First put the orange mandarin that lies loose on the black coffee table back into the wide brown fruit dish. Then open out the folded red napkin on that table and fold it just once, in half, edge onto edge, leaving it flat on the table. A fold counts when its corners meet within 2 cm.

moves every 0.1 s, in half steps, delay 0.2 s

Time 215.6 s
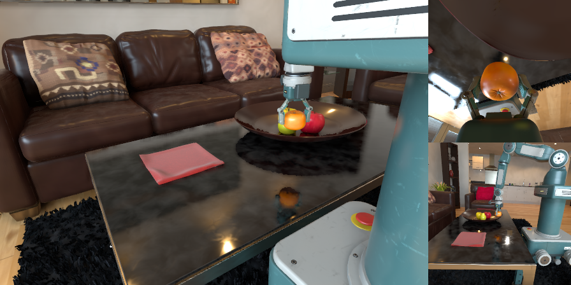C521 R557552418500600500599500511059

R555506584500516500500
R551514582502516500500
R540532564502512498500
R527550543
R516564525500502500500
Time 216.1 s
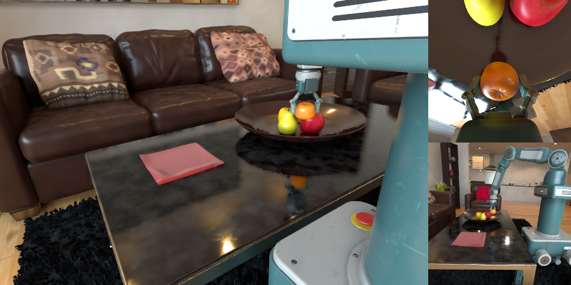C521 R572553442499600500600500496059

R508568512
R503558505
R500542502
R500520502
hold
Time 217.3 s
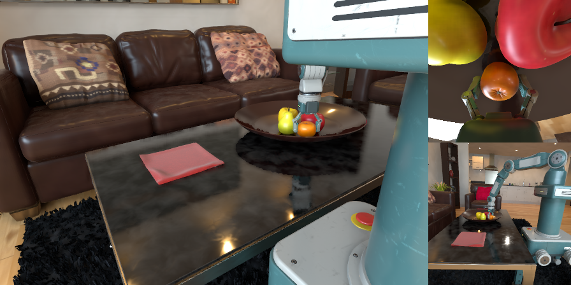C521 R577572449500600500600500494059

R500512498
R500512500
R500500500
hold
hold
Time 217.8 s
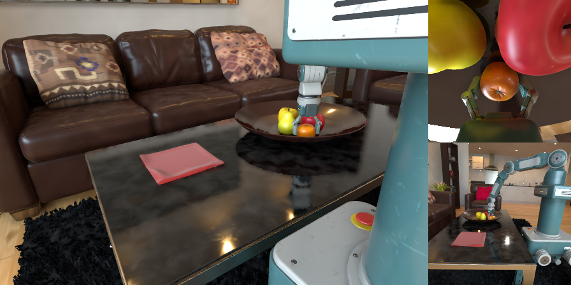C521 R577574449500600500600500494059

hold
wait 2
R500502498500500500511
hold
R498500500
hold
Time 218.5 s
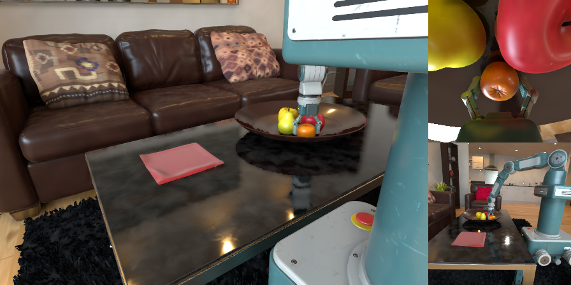C521 R577574449500600500600500494067

hold
hold
R498486498
R496466497
R492440499
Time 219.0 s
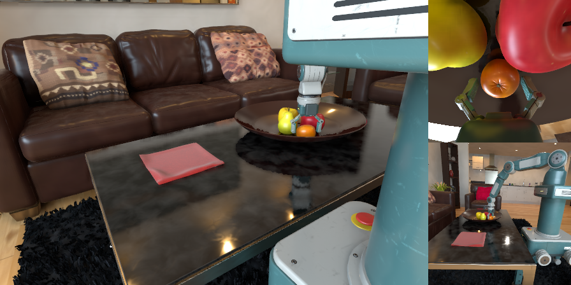C521 R576572448500600499600500494070

R485422495500498500460
R463424490500494500460
R438440481500490500460
R417472478500484500460
R405500476500480500473
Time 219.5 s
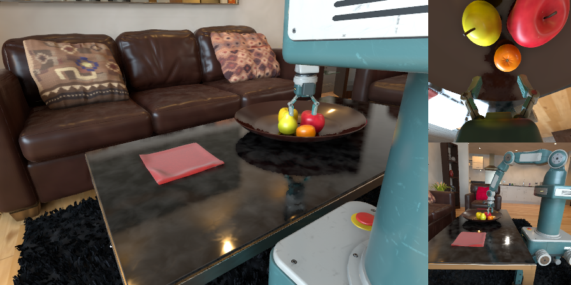C521 R568554446500600500600500498044

R401514473500478500500
R401514473500478500500
R399514473500478500500
R399514475500478500500
R401514475500478500500
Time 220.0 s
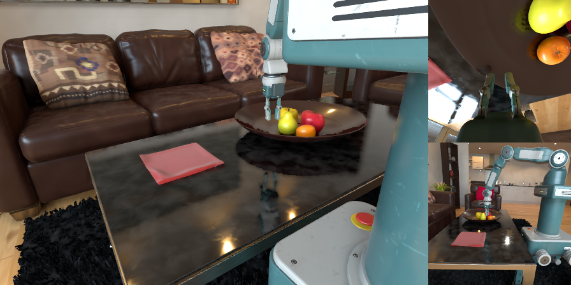C521 R544556440500600500599500516018

R401514475500478502500
R399514473500480502500
R399514475502480500500
R401514475502478500500
R403514473500478500500
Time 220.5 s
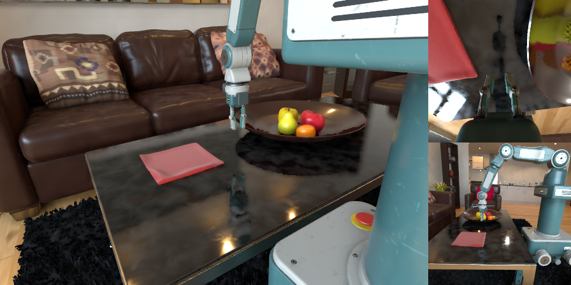C521 R513560432501600501593499538018

R415522477500482502500
R430534482500486502500
R451546488500492500500
R471554493500496500500
R484552497
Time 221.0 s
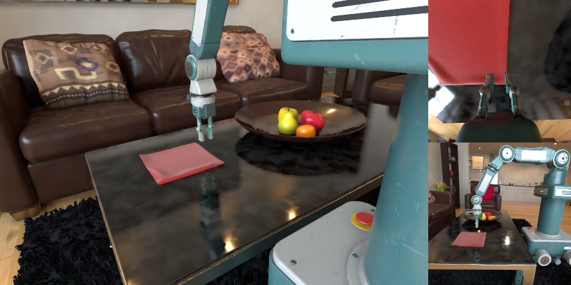C521 R492566427501600500586499551018

R490540500
R496522499
hold
hold
hold
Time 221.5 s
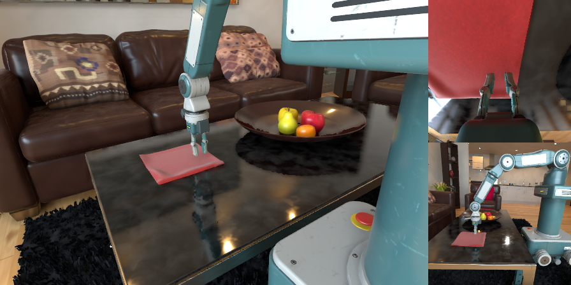C521 R489576426501600500585499552018

R500502500
R500506500
R500510502
R500512502
R502510500
R502508500
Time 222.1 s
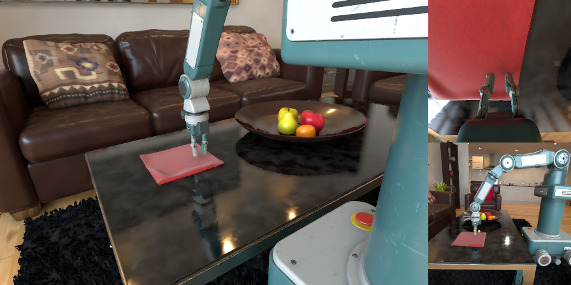C521 R488577426501600500585499552018

R500506500
R500506500
R500506500
R502506500
R502506500
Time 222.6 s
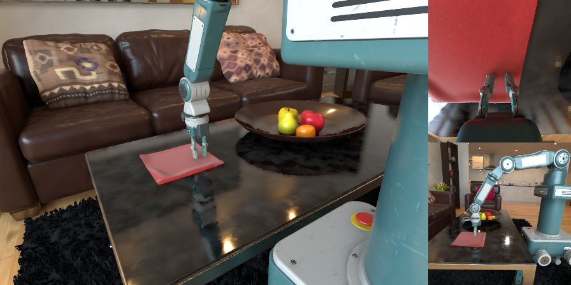C521 R488579426501600500585499552018

R500502500
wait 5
R506502501
R518502503
R529504507
R541504509
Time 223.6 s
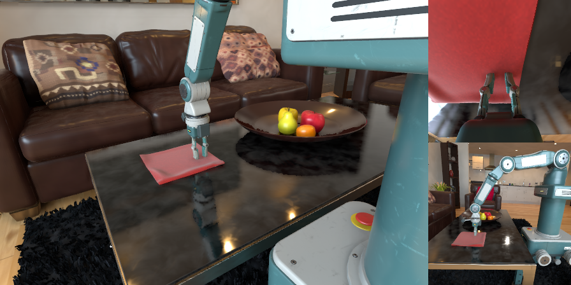C521 R490579426500600500585499552018

R547504510
R547504508
R549504508
R549504510
R547504510
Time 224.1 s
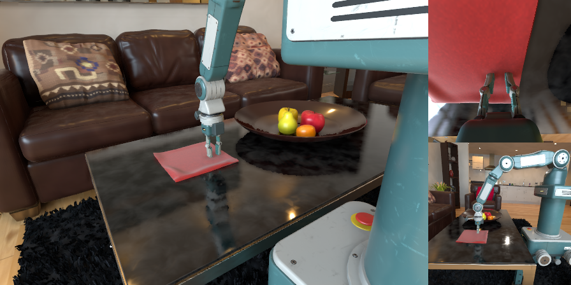C521 R502579429500600500585500552018

R547504510
R545504508
R537504506
R526504504
hold
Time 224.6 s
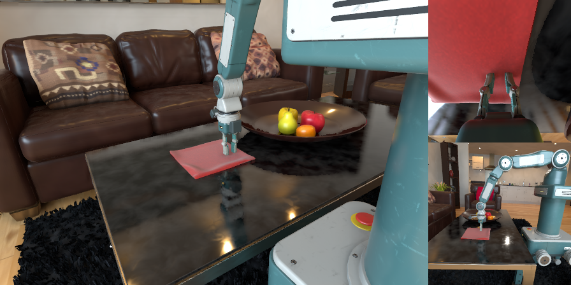C521 R513579431500600500585500552018

hold
hold
R499494504
R498484510
R492472525502500502500
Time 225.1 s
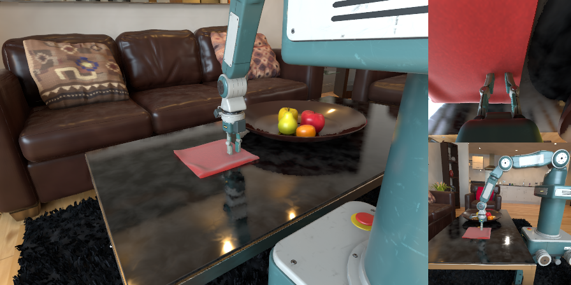C521 R515578432500600500585499552018

R485468542504500503500
R479480563506500503500
R477496577509500506500
R477508575509500506500
R479510565507500505500
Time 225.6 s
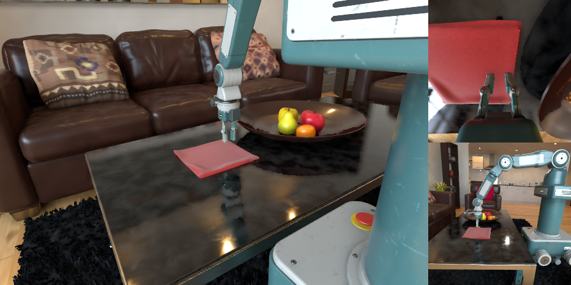C521 R511572443498600504585500552018

R486514544
R491514527
R496510511
hold
hold
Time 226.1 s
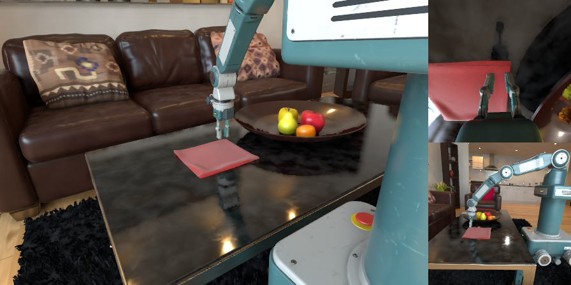C521 R507575456495600507585500552018

R500502502
hold
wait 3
R500502502
hold
hold
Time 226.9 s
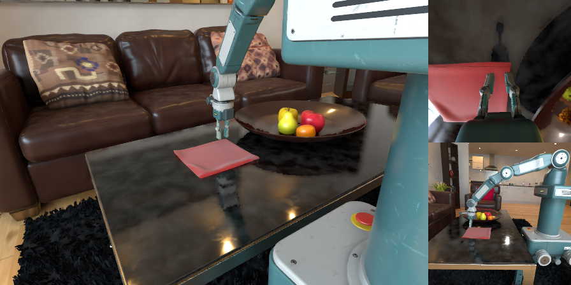C521 R507575456495600508585500552018

R500504500
R500508502
R502512502
R502512502
R502512502
R500510502
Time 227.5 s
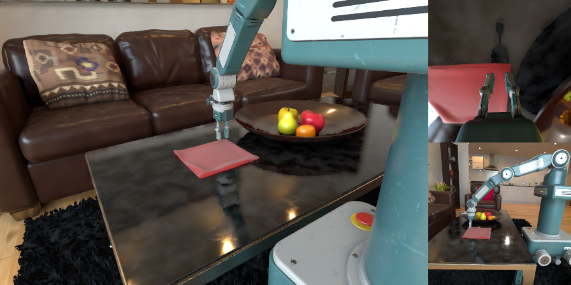C521 R507577456495600508585500552018

R500510502
R500508502
R500506502
R500506502
R500508502
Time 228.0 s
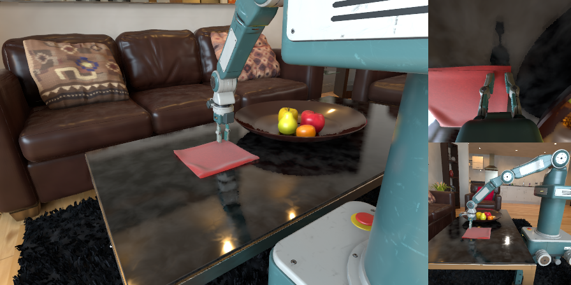C521 R507578457495600508585500552018

R500502500
hold
hold
hold
hold
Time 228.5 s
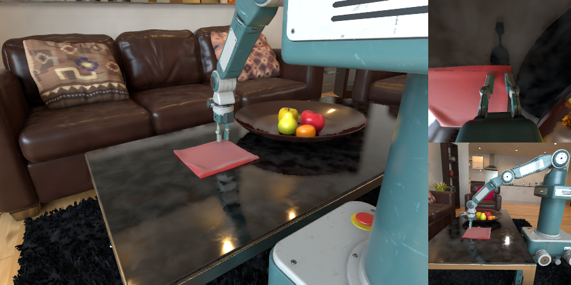C521 R507578457495600508585500552018

hold
R500504502500500500491
R500504502500502500491
R500502502500502500491
R500502502500500500494
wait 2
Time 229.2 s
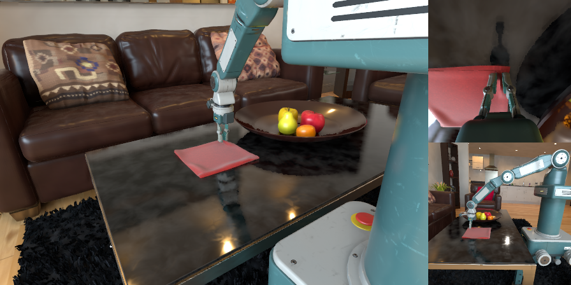C521 R507578457495600508586500552008

hold
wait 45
R505490495498500498500
R508474487497500495500
R514454478494500497500
R520442467490500496500
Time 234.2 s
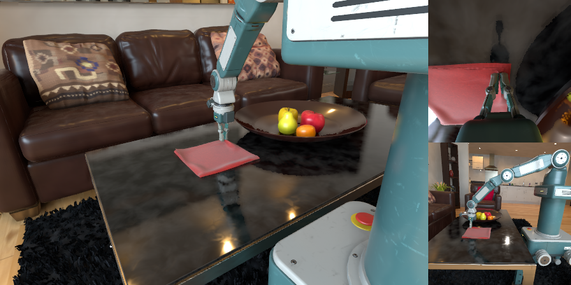C521 R508575455497600507586499552002

R527434460490500496500
R530438452
R533442447
R534448443
R539456440500500500500
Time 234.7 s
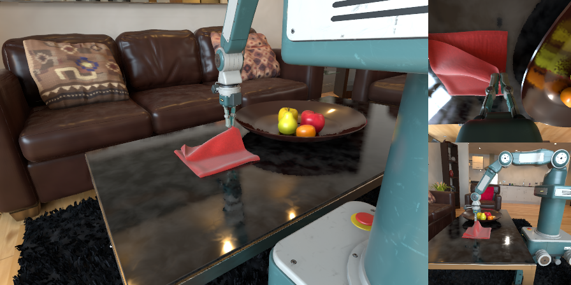C521 R515559444499600502586500552002

R541464436502500500500
R542472432
R542480430502500500500
R543490428504500503500
R545498428506500503500
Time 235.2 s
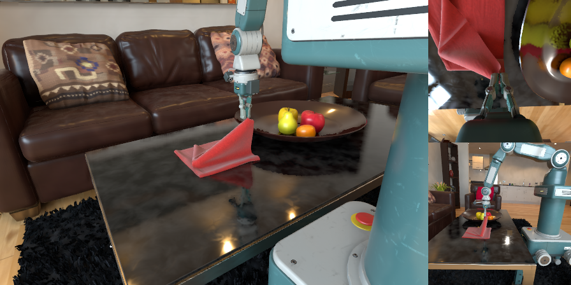C521 R525550428499600503586499552002

R544506430508500501500
R542514430510500502500
R542524432
R542532434504500501500
R539540438504500501500
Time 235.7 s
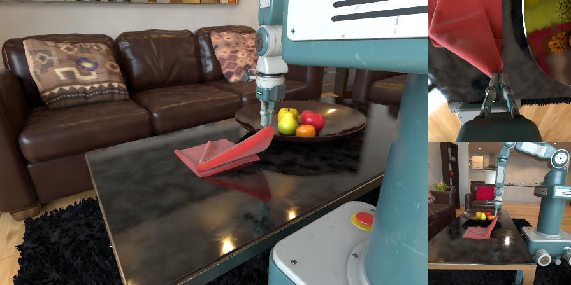C521 R538551407497599511586497552002

R536546441506500501500
R531548450506500501500
R525546460506500501500
R520544467504500501500
R517542474504500501500
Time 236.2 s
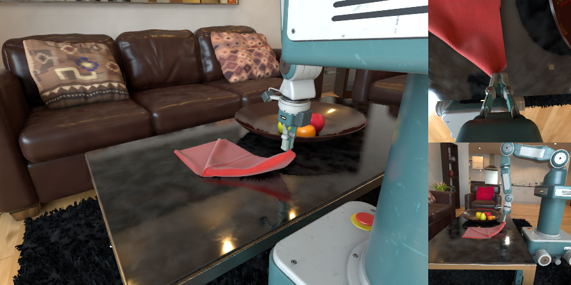C521 R547563392496599516586495551002

R514542478504500501500
R514542478504500501500
R512538480
R509530485502500500500
R506516491
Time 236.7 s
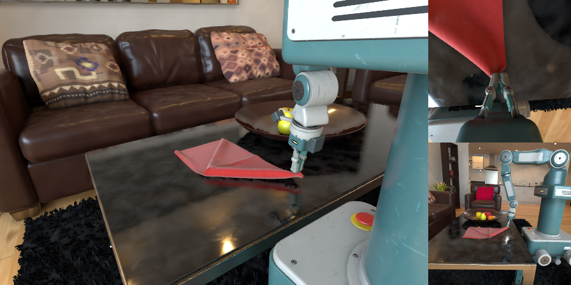C521 R551573386496598519586494551002

R503506496
hold
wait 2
R500502500500500500528
hold
hold
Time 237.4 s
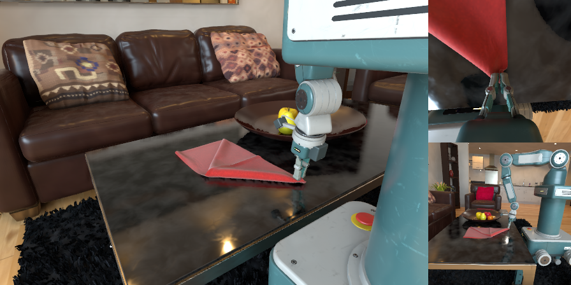C521 R552576385496598519586494551002

hold
hold
hold
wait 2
R503486496
R500472498
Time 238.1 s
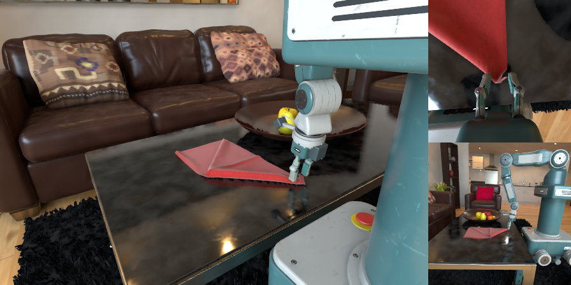C521 R552576385496598519586494551030

R489466518
R475468542498500502500
R463482565
R452496579496500501500
R447502588
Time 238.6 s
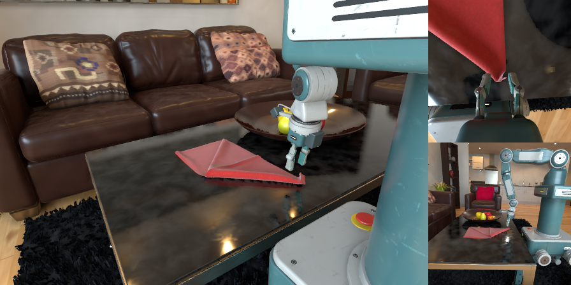C521 R548568391495598518586495551030

R448502589498500500500
R448502589498500500500
R448502589
R448502589498500500500
R449504585496500499500
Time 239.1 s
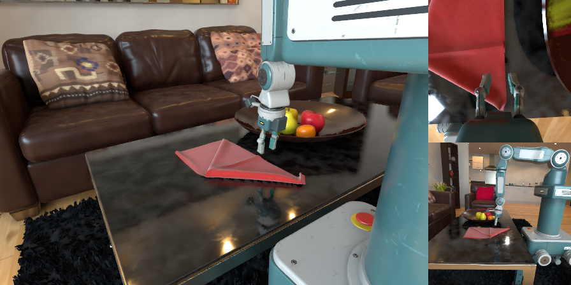C521 R535568413495599515586496551030

R449504587496500499500
R447502588496500501500
R447502588496500501500
R449504587
R454510577498500502500
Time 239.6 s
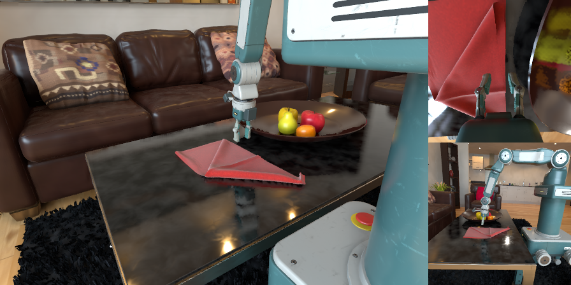C521 R520569437495599511586498551030

R462516567
R474522546
R485526528
R494518513
hold
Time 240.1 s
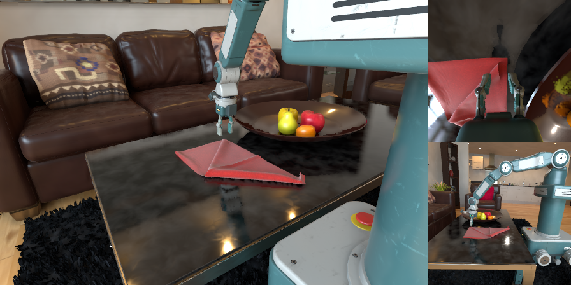C521 R509572456495599508586500552030

hold
hold
R500510502
R497520504
R495526503
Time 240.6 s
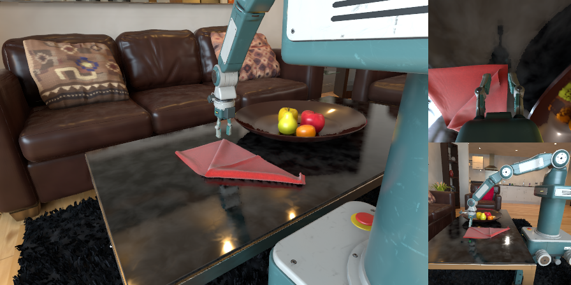C521 R508574457494599509586500552030

R495522503
R498514502
R500506502
hold
R500502502500500500470
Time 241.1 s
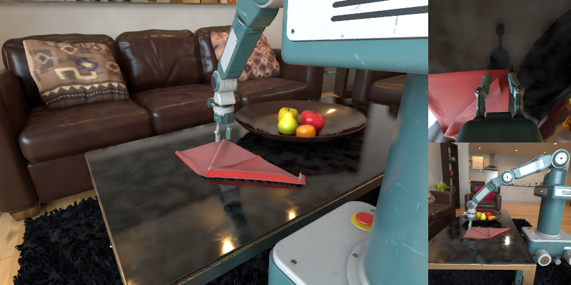C521 R507579458494599509586500552030

R500502502
hold
hold
hold
hold
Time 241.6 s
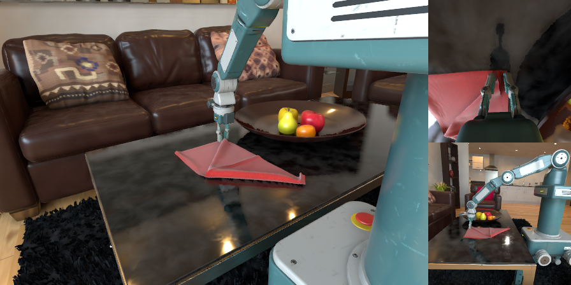C521 R507579458494599509586500552002

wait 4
R500504502
hold
hold
R497492493498500498500
R495476481494500497500
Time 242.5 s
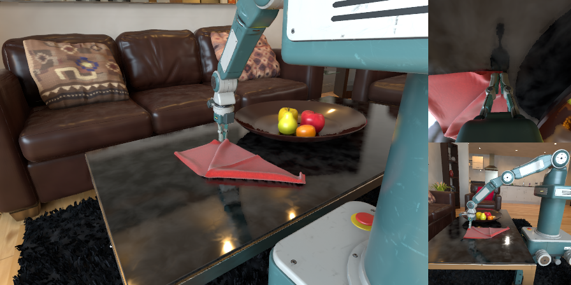C521 R507579458494599509586500552002

R493456470491500494500
R491444456487500492500
R489440445489500494500
R488444437494500497500
R487450431496500497500
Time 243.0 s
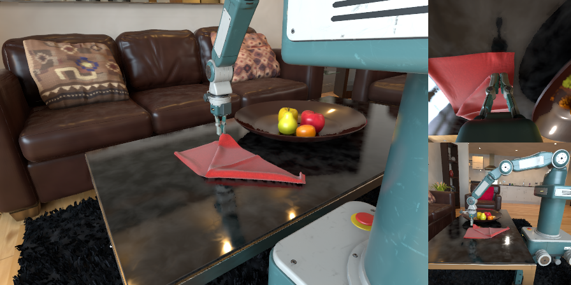C521 R505567448499600502586500552002

R486458425
R485466422
R485474420
R485482418
R484488416
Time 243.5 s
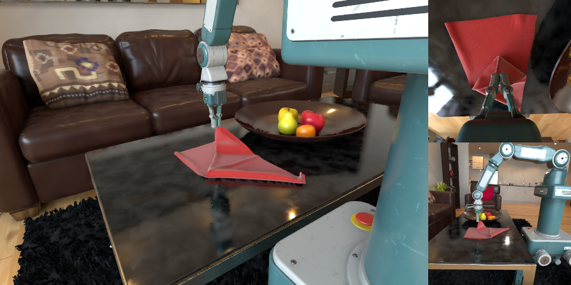C521 R501556430500600500586499552002

R484496416
R484504416
R483512418
R485518418
R485526420
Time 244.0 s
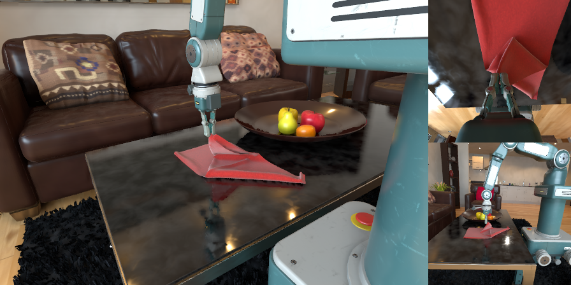C521 R496555405501600500586499551002

R486534425498500500500
R487540431
R488544437498500500500
R490542450496500497500
R493540460496500497500
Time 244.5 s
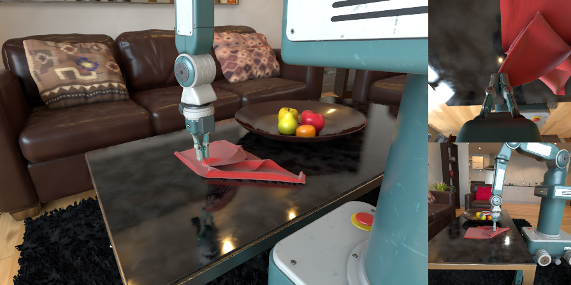C521 R492564384501600499586499551002

R495540467496500497500
R495540471498500498500
R496536475498500498500
R497528479
R498516489
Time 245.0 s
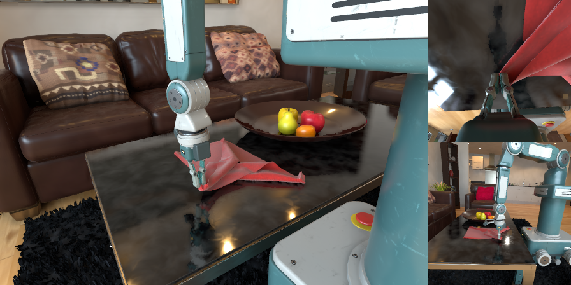C521 R491575375505600496586498552002

hold
hold
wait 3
R502500498
hold
hold
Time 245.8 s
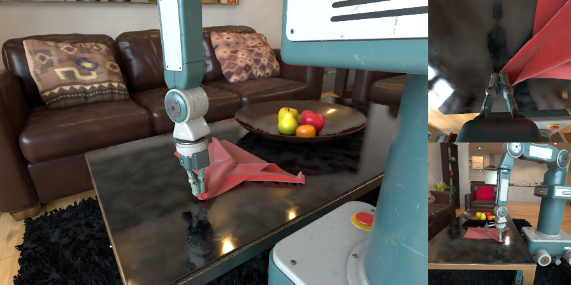C521 R490577374505600496586498551002

R500500500
hold
R502500500500500500530
R502502500
hold
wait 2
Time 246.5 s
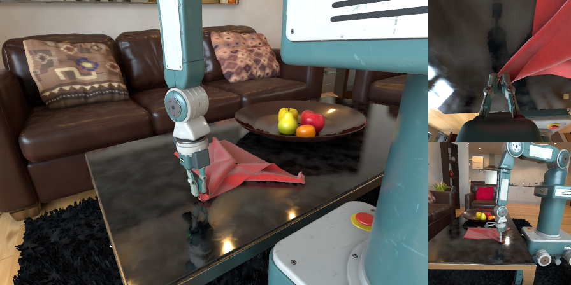C521 R490576374505600496586498551013

hold
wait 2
R501488504
R502472511
R506458527500502500500
R508454548500504502500
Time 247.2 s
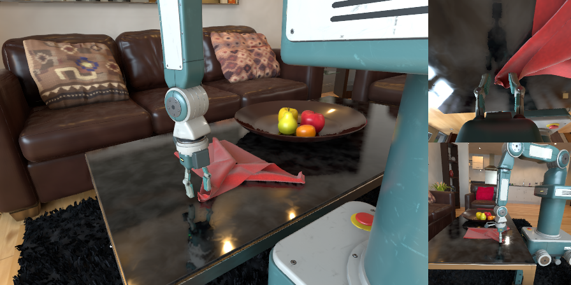C521 R490574374505600496586498551032

R510470571502508502500
R511490589504512503500
R514498598505514505500
R514500598505514505500
R514500598506512503500
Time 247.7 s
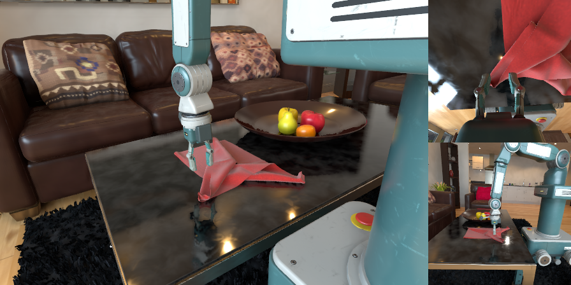C521 R493566392502600498589499545032

R514500600508512501500
R514500598508514501500
R514500598508514503500
R514500598508512503500
R514498600508512501500
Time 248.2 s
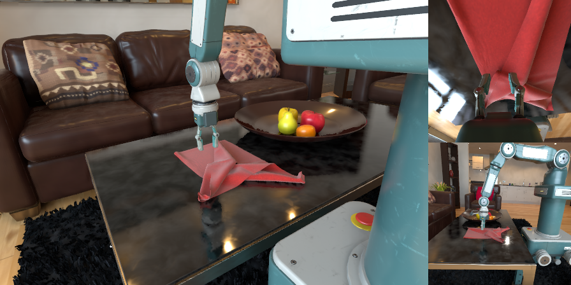C521 R496566419500600503594499533032

R514500600506514501500
R513502593506514503500
R511512579506510503500
R510524562506506501500
R507530542
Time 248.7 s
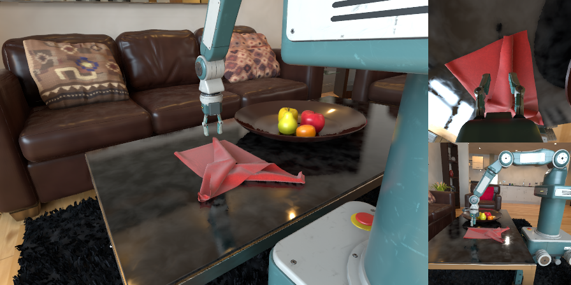C521 R500566446498600508598500522032

R504528523
R500518510
hold
hold
hold
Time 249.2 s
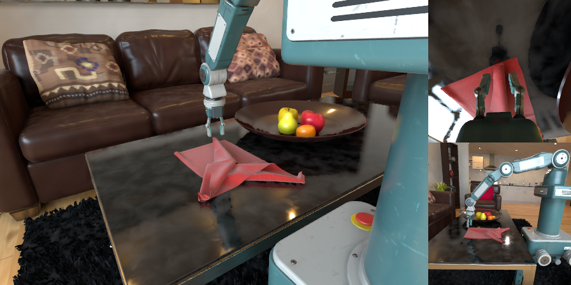C521 R501572454499599510598499520032

R500510500
R500520502
R502530502
R504532503
R511522504
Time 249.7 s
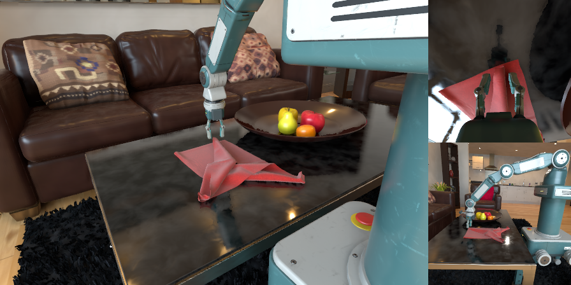C521 R501575454498599510598499520032

R517510507
R517504507
R515504505
R510502504
hold
